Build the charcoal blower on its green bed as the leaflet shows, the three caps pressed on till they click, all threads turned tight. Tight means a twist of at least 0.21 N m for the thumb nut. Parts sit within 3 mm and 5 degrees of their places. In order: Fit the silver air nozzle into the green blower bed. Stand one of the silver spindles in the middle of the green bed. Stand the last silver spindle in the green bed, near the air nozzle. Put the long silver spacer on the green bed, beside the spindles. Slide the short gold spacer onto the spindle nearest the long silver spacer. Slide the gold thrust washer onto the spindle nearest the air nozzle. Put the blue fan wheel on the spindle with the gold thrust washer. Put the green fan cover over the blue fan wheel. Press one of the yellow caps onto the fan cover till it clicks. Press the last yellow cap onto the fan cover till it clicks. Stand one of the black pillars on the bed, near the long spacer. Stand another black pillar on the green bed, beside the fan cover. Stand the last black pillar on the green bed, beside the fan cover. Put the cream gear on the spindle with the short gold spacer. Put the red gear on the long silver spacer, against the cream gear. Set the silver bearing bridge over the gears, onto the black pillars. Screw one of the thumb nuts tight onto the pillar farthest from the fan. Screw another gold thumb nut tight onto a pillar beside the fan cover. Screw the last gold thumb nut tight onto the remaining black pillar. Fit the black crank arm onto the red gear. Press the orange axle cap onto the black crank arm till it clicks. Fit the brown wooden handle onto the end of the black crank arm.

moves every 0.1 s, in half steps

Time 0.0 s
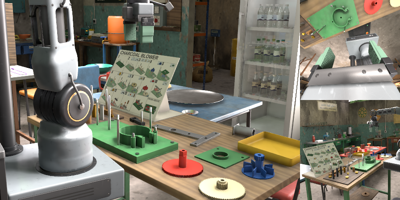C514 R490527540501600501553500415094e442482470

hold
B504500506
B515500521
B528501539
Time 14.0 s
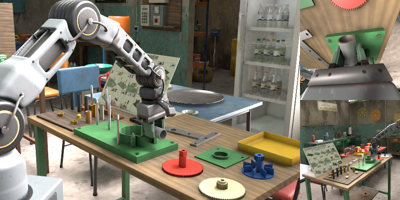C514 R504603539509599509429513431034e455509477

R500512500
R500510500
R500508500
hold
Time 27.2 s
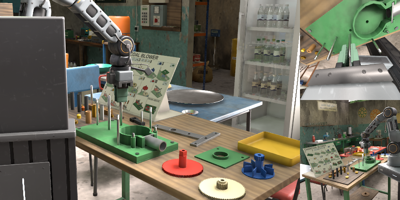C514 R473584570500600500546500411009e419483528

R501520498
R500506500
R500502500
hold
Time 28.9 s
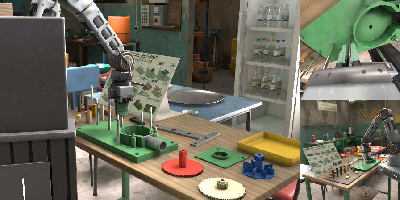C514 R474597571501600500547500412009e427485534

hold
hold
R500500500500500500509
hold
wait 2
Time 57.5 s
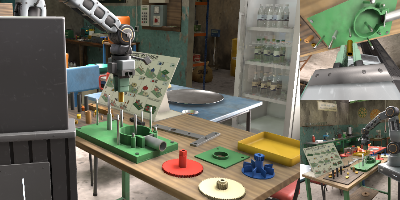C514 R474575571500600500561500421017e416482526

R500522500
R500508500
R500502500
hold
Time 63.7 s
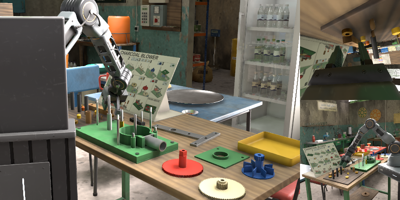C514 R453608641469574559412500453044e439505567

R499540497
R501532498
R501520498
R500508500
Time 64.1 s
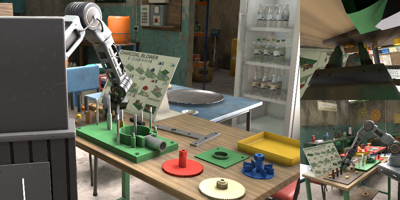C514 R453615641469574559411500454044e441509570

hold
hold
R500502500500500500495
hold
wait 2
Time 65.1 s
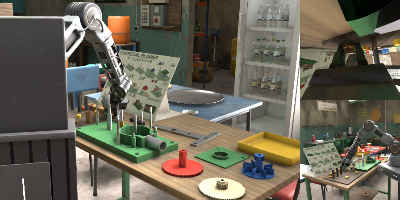C514 R453615641469574559411500454030e441509570

R502502501500500500495
hold
R499502502500500500495
hold
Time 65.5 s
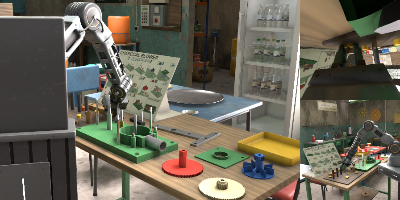C514 R453615641469574559411500454024e441509570

R499502502500500500495
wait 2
R500480500
R501456496
R507432476500498500500
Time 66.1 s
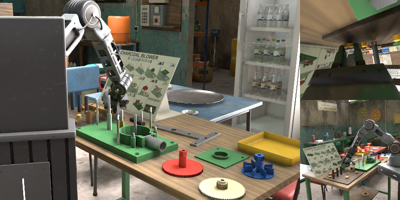C514 R454611640469574560411500454023e440506567

R516422455
R525428435
R531442419
R535456410500498500500
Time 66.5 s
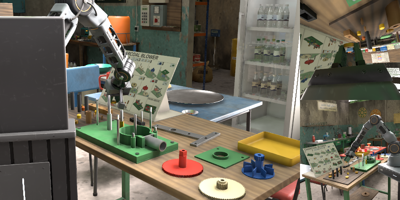C514 R459595627469574560411500454023e437495554

R537468404
R538476402
R539478401
R537478400
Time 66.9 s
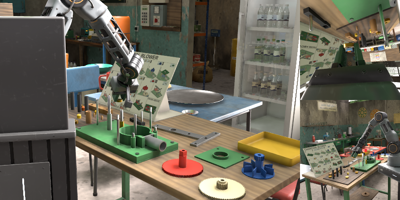C514 R467589606469574560412500453023e436490541

R536478401498498499500
R538478402
R539480401500498500500
R539480401
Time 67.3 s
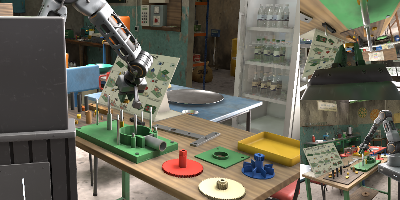C514 R476584584469574560412501452023e435487531

R538480402
R537488404
R534498412
R522512443
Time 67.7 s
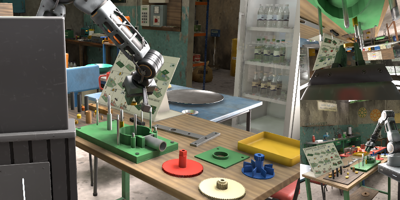C514 R484581563468574560412501452023e437487524

R510522475
R505516493
R501506498
R500502500
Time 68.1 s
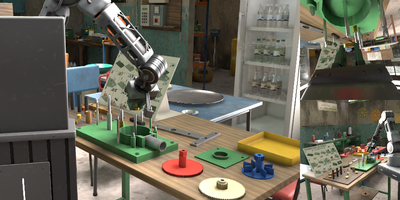C514 R485584560468574559412501452023e440488523

hold
hold
hold
R499504497498500499500
R501510496497498498500
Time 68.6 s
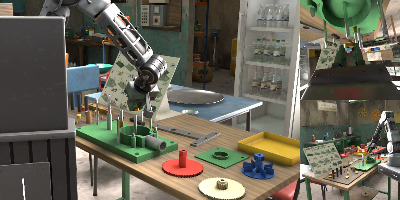C514 R485585559468575559412501452023e440489523

R499514497
R498516499
R500518500
R500520500
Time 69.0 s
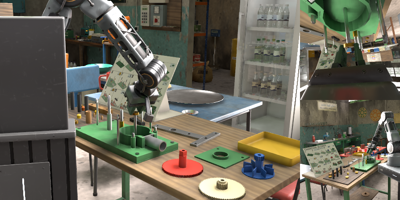C514 R485589559468575558413501451023e442490524

R500532500
R500544500
R500556500
R500560500
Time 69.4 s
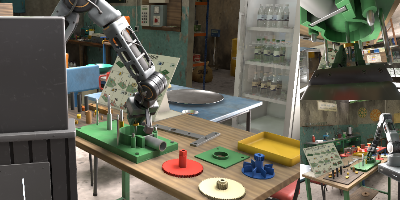C514 R485600559468575558413501451023e449493524

R500558500500502500500
R500552500
R500536500
R500520500
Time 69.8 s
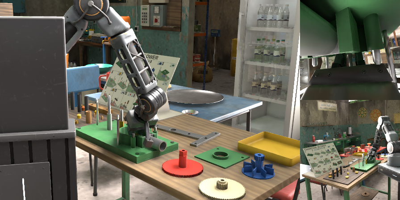C514 R485609559468575558413500451023e457499525

R500508500
hold
hold
R500500500500500500511
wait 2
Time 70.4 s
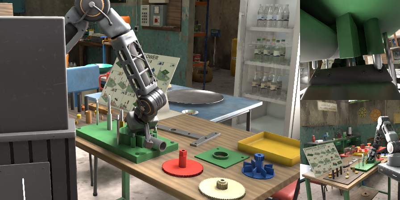C514 R485610559468575558413500452023e458499525

hold
hold
hold
hold
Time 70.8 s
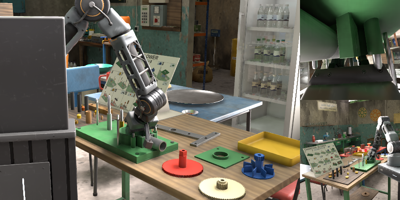C514 R485610559468575558413501452034e458499525

hold
hold
R500480500
R500460500
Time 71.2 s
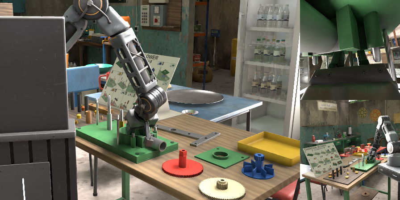C514 R485607559468575558413501452034e456498525

R498450499
R500444500
R500430500
R504418498498498499513
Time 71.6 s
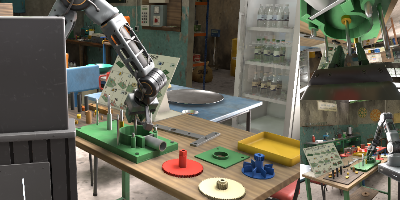C514 R485593559469575558412501452034e447492524

R529426483492492497500
R557446466487488494500
R581474456481482489500
R593494450476478486500
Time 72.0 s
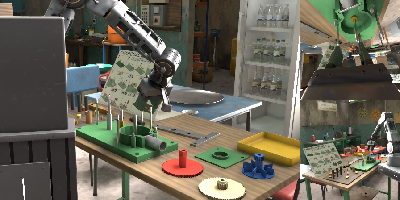C514 R499583551468583545418500442047e445491523

R597508447474476482500
R599514444474474477500
R599514444474470475500
R601514445473470472500
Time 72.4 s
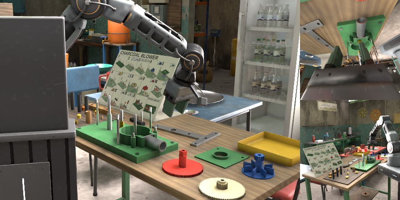C514 R521585539477595522432500426047e456498523

R599514447474470470500
R602514446477470467500
R604514448478470465500
R604514448478470465500
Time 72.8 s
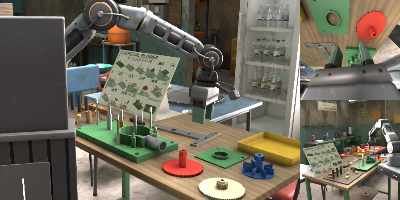C514 R544587527498600502451500413047e465506523

R603514449481470465500
R603512449485470465500
R603512449488472468500
R602514451490476469500
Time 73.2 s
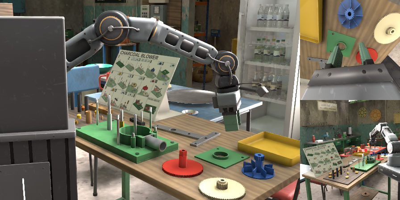C514 R567590516523597493471500404047e473515520

R598522453492478473500
R588526461494482477500
R557532474496490485500
R524532490
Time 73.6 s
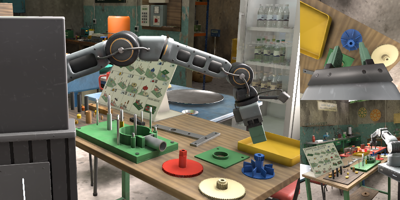C514 R582595509536593492481500402047e481529517

R508520498499498497500
R503508499
hold
hold
hold
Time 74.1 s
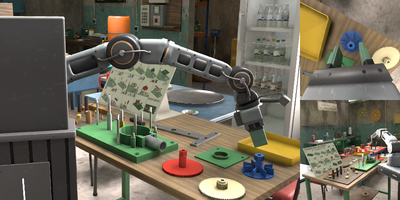C514 R583597509537593493481500402047e481531516

R501520498
R501540498
R501554498
R501554498
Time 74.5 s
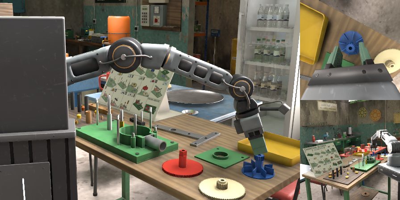C514 R583604509537593493481500402047e483535516

R500542500
R500526500
hold
R500502500
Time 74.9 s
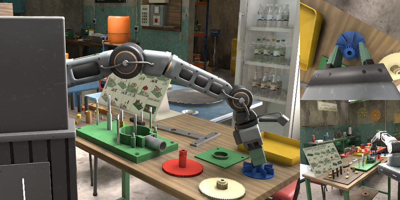C514 R583611509537593493481500402047e484538516

hold
R500500500502500501460
R500500500502500501460
R500500500500500500460
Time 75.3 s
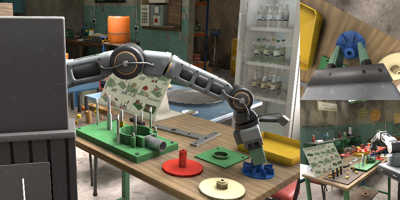C514 R583611508536593493481500402037e484538516

R500500500500500500460
hold
hold
hold
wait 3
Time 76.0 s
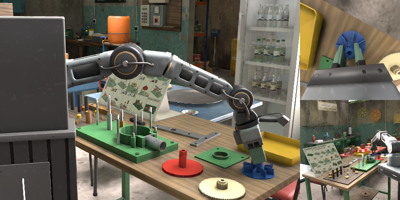C514 R583611508537593493481500402024e484539516

R496482502
R488462506
R463448518500502500500
R438448530500504500500
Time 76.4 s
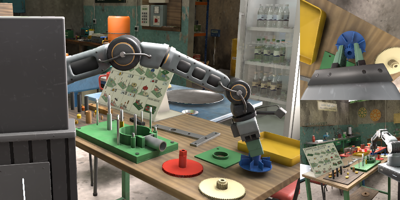C514 R579604510537593493480500402024e480529517

R422454539
R416462544500504500500
R415468543499506502500
R413470545
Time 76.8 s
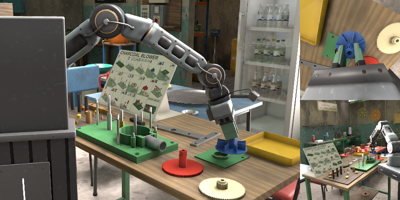C514 R561595519537592492477500403024e468509521

R413472545501504503500
R413474545502506501500
R413474545500506500500
R412474544499506502500
